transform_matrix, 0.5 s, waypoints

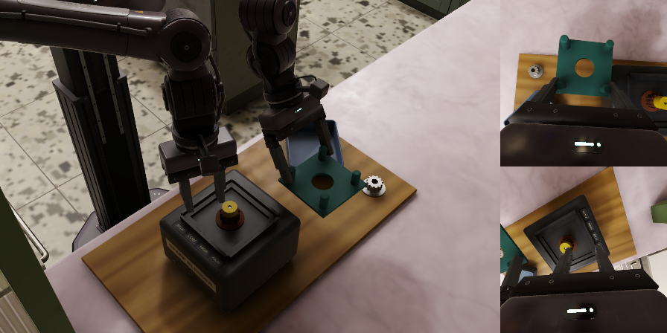R 551 -138 211, 11 -4 -99, -35 -94 0, 43. L 589 74 178, 52 -2 -85, -3 -100 1, 96. Base. Camera 1005 -466 904, -49 46 -74, 68 73 1
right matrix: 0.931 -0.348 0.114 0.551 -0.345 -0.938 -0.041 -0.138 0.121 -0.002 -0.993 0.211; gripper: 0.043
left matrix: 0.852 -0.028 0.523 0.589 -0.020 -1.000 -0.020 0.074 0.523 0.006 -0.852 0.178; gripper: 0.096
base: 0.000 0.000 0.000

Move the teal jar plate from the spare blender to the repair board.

right matrix: 0.883 -0.469 0.002 0.564 -0.469 -0.883 -0.006 -0.093 0.004 0.005 -1.000 0.203
left matrix: 0.850 -0.048 0.524 0.601 -0.037 -0.999 -0.031 0.104 0.525 0.007 -0.851 0.086; gripper: 0.086
